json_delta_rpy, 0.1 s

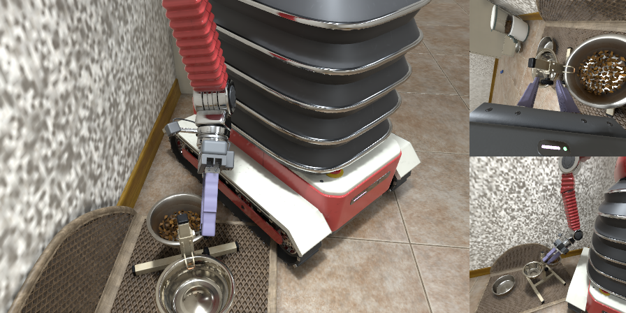R 203 -428 245, 58 -53 -62, -58 26 -77, 44. Camera 587 -665 819, -59 47 -65, 63 78 -1

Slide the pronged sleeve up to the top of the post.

{"arm": {"grip": 0.32}}
